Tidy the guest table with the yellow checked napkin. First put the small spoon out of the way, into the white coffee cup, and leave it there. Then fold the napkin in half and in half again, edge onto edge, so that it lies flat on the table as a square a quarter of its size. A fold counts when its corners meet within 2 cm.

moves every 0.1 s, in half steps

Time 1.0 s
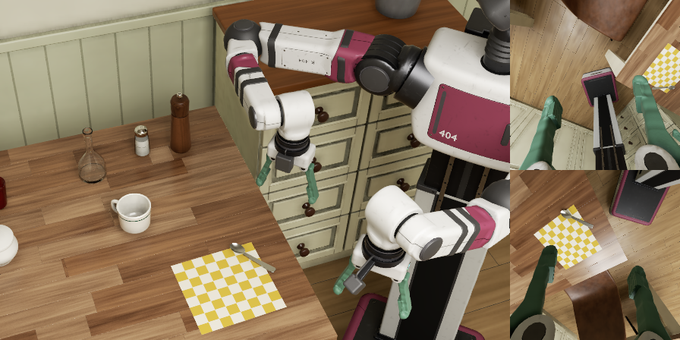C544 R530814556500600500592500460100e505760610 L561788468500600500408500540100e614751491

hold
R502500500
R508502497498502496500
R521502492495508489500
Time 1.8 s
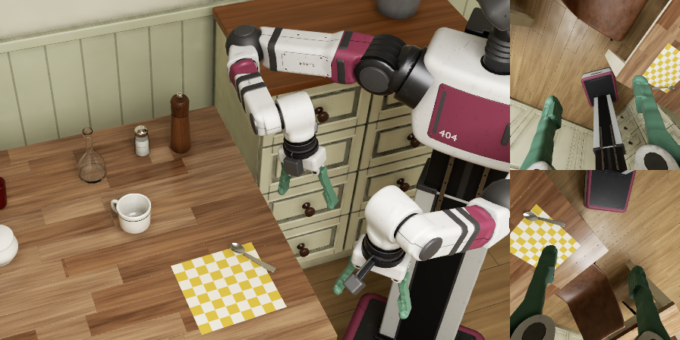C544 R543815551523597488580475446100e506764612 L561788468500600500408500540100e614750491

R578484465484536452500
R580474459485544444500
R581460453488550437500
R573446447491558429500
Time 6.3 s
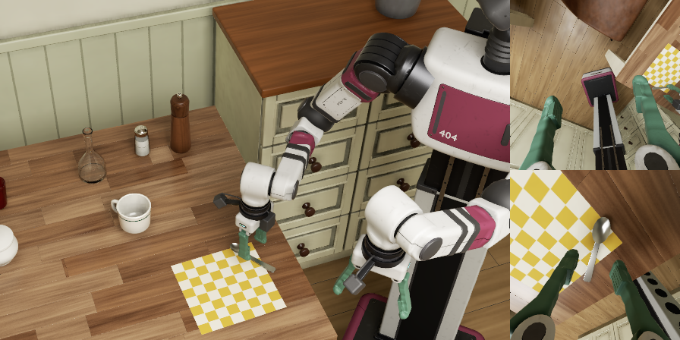C544 R515872566500600500557500582042e548815618 L561788468500600500408500540100e614750491

R500508498500500502465
R500508500
R500508500
R502510498
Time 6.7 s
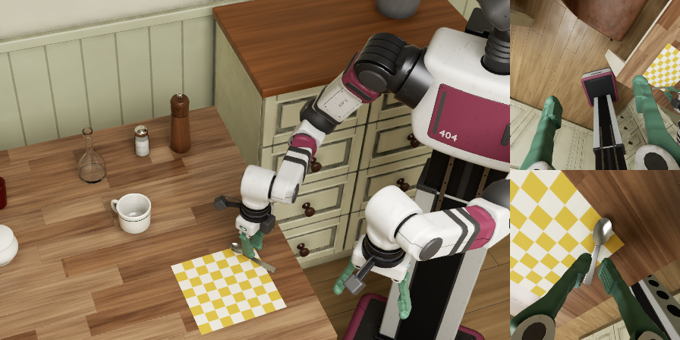C544 R515874566500600500557500582012e550816617 L561788468500600500408500540100e614750491

R502514498
R500518500502500500500
R500520500
R500520500
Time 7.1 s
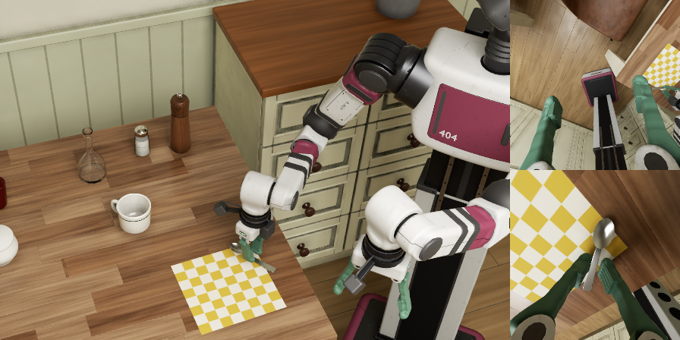C544 R515879566500600501557500582012e551817614 L561788468500600500408500540100e614750491

R500512500
hold
hold
R502500500
R502502500
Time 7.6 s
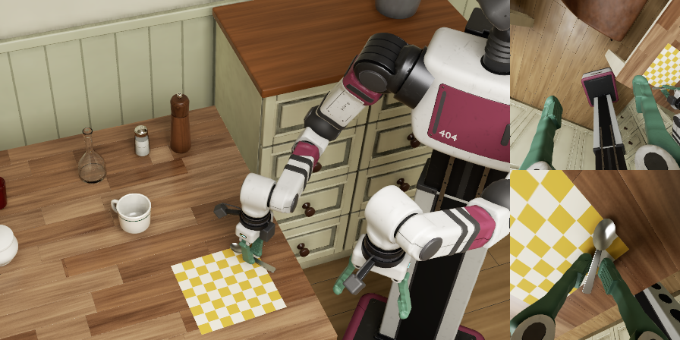C544 R515880566500600501557500582012e552818614 L561788468500600500408500540100e614750491

R500506500
R500506500
R500506500
R500506500
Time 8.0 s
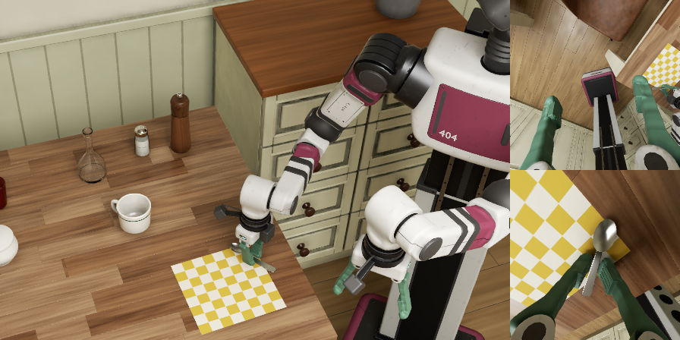C544 R515881565500600501557500582012e553818613 L561788468500600500408500540100e614750491

R500500500
hold
hold
hold
hold
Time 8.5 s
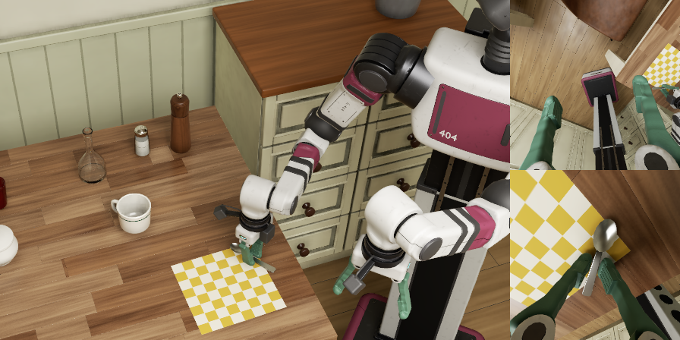C544 R515881565500600501557500582012e553818613 L561788468500600500408500540100e614750491

hold
hold
R500498500498500500500
R500496502
R493496505
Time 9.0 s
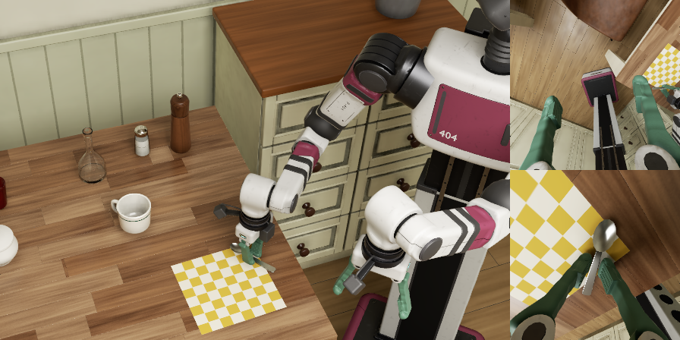C544 R514880566500600500557500582012e552818614 L561788468500600500408500540100e614750491

R485498511
R476500518
R472500521
R470500521
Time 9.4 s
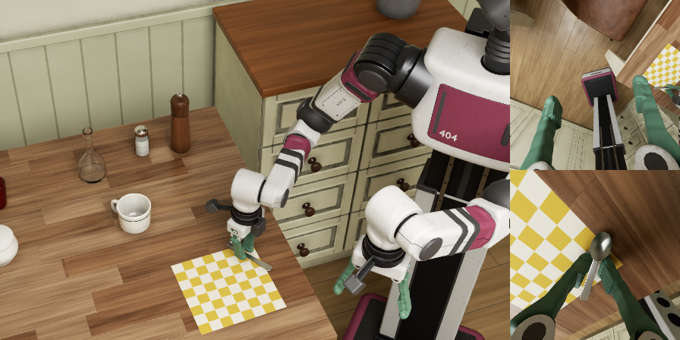C544 R509880570500600500557500582012e548815617 L561788468500600500408500540100e614750491

R468500521
R468500521
R470500521
R476498518
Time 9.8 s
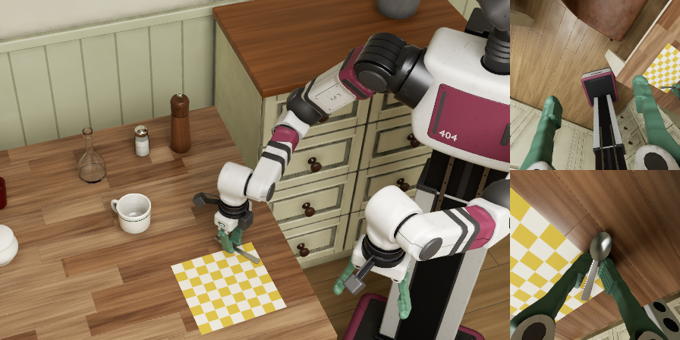C544 R502880574500600500557500582012e542810620 L561788468500600500408500540100e614750491

R483498512
R491500507
hold
hold
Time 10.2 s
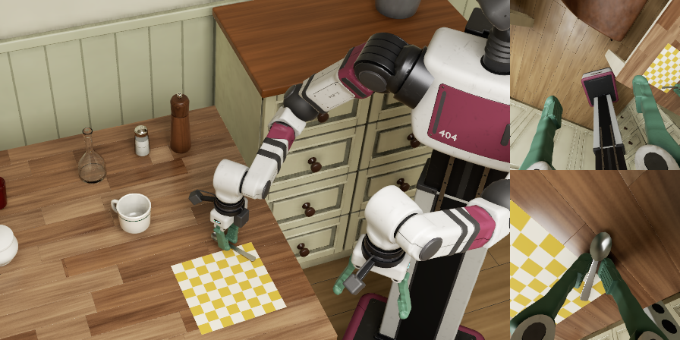C544 R500880576500600500557500582012e540809621 L561788468500600500408500540100e614750491

hold
R500498500500500500524
hold
R500498500
R500496502
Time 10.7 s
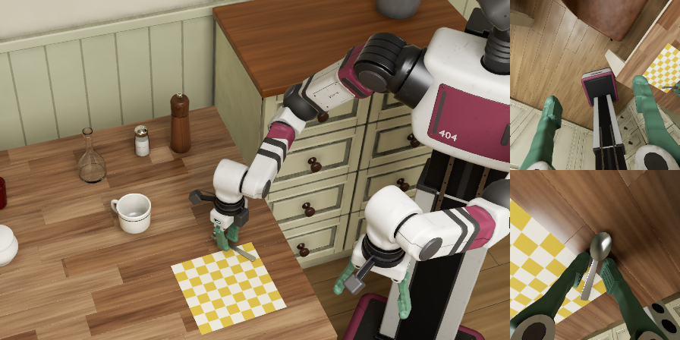C544 R500880576500600500557500582021e540808621 L561788468500600500408500540100e614750491

R493498505
R485500511
R479500514
R476500516
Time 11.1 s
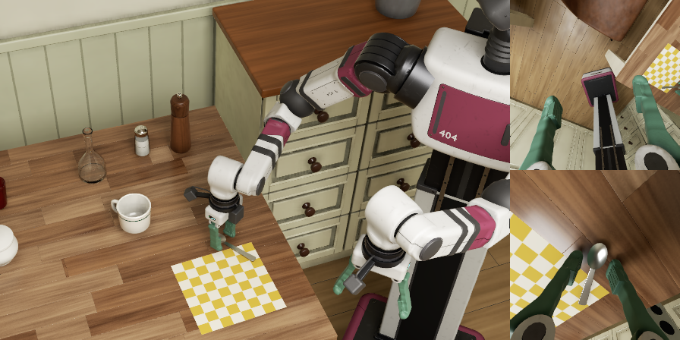C544 R497880578500600500557500582036e538807622 L561788468500600500408500540100e614750491

R483504512
R493508505
R498506502
R500506500
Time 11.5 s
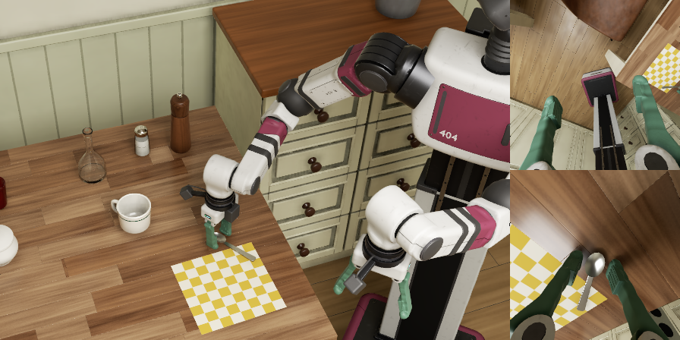C544 R495881579500600500557500582036e536806621 L562788468500600500408500540100e614750491

hold
hold
R500506500500500500490
R500506500500500500490
R500506500500500500490
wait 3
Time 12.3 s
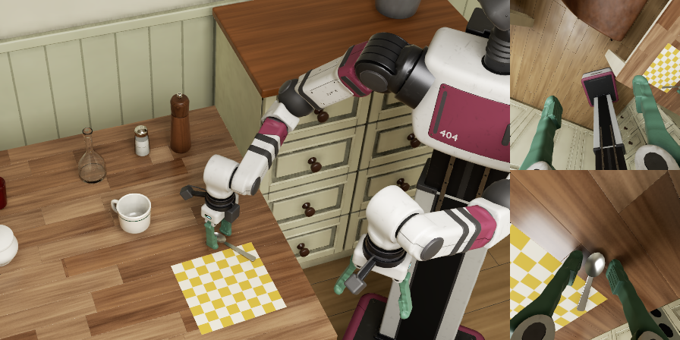C544 R495881579500600500557500582036e536806621 L562788468500600500408500540100e614750491

hold
hold
hold
R498506498500500500471
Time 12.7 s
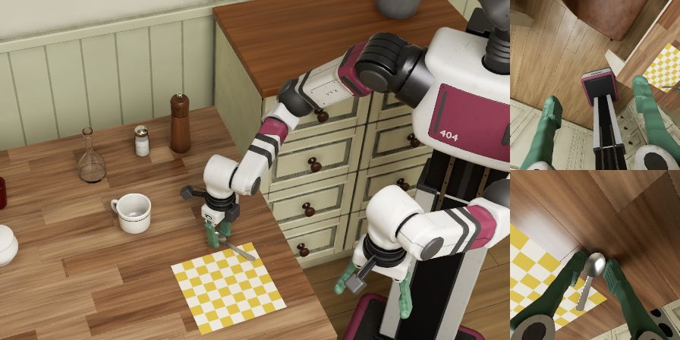C544 R495881579500600500557500582027e536806621 L562788468500600500408500540100e614750491

hold
hold
hold
hold
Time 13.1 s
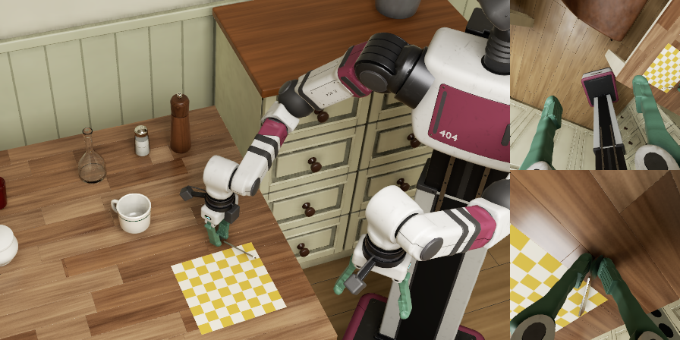C544 R495881579500600500557500582008e536806621 L561788468500600500408500540100e614750491

hold
hold
hold
hold
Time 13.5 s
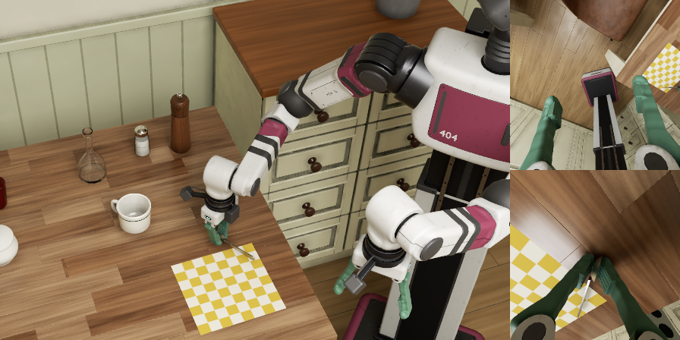C544 R495881579500600500557500582006e536806621 L561788468500600500408500540100e614750491

R500488500
R500472500
R500452500
R494440501500500502500
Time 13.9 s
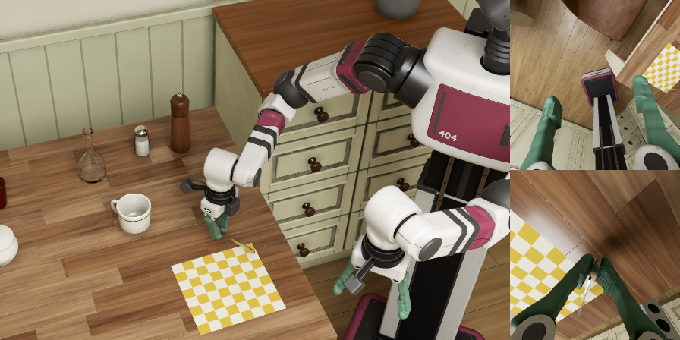C544 R495873579499600500557500582006e534802624 L561788468500600500408500540100e614750491

R465446509503498512500
R429456511508496523500
R406456515513496531500
R396450518515496538500
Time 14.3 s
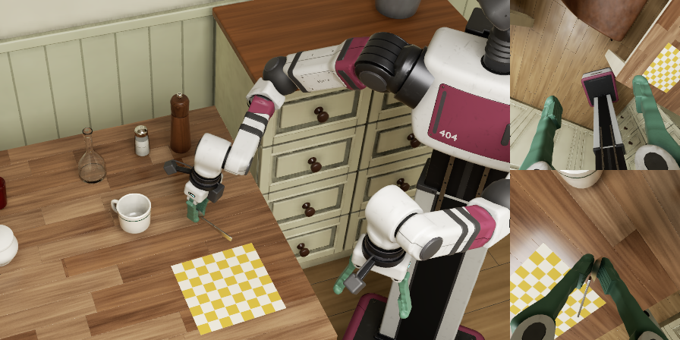C544 R478863582480598507555505583006e527794626 L561788468500600500408500540100e614750491

R391444522516494540500
R391442524518494542500
R397444525520492542500
R403448523522492540500
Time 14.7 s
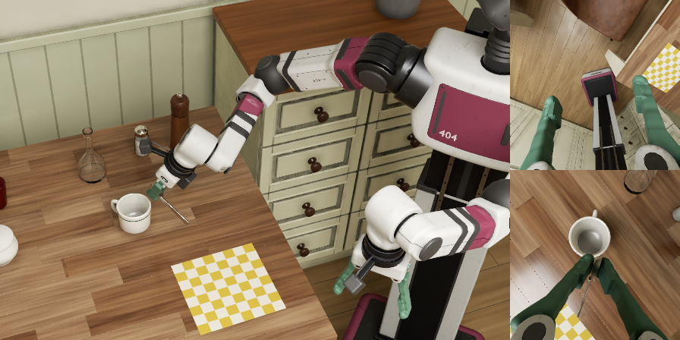C544 R455850588452586518548509587006e523791623 L561788468500600500408500540100e614750491

R412454522525494538500
R422460519525494534500
R436468516523494530500
R446472515522494526500
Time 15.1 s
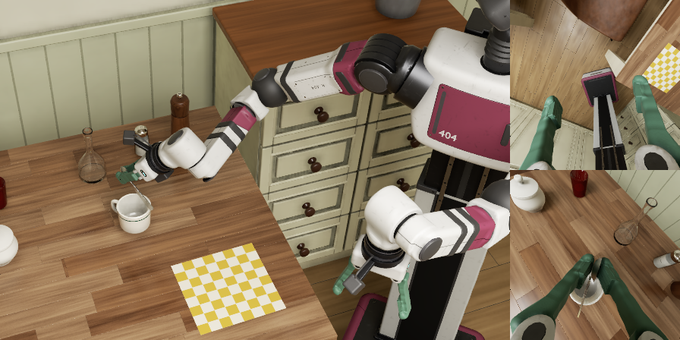C544 R438842592432568529543504590006e521795616 L561788468500600500408500540100e614750491

R461480510516494520500
R475486508513496515500
R488492503
hold
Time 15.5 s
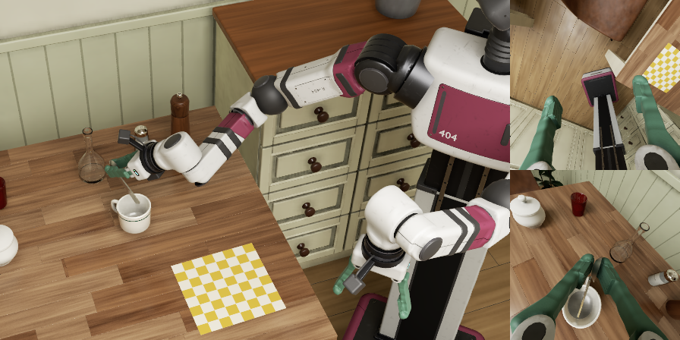C544 R433839593426559532540501591006e521797612 L561788468500600500408500540100e614750491

R502500500502500500500
hold
hold
R500510504
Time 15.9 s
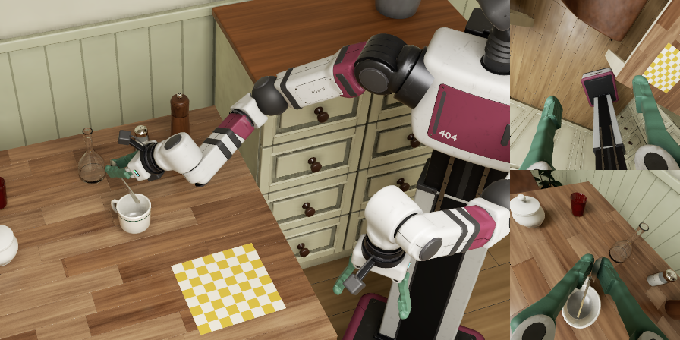C544 R433839593426559533540500591006e521797612 L561788468500600500408500540100e614750491

R501522508
R501534508
R501546506
R500552502
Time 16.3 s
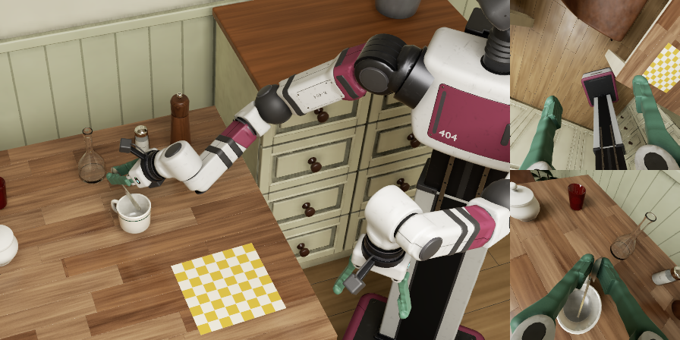C544 R433848595426559533541500591006e523801609 L561788468500600500408500540100e614750491

R500552500
R502544498
R502534498
R502524500
